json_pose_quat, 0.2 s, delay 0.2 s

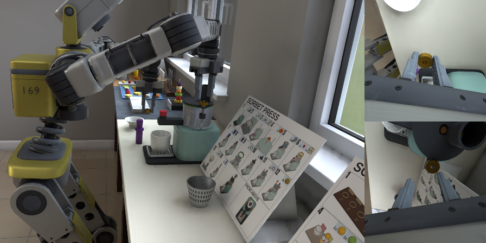R 456 -34 261, 0 0 -100, 87 49 0, 46. L 309 270 117, -5 -17 -98, 97 -23 -1, 27. Base. Camera 142 -1063 497, 22 93 -30, 97 -21 8
{"right": {"position": [0.456, -0.034, 0.261], "rotation": [0.001, -0.504, -0.864, 0.000], "gripper": 0.046}, "left": {"position": [0.309, 0.270, 0.117], "rotation": [0.052, 0.780, 0.619, -0.070], "gripper": 0.027}, "base": [0.000, 0.000, 0.000]}

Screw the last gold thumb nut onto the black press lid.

{"right": {"position": [0.446, -0.056, 0.262], "rotation": [0.000, -0.166, -0.986, 0.000]}, "left": {"position": [0.370, 0.238, 0.192], "rotation": [0.053, 0.765, 0.638, -0.069], "gripper": 0.017}}
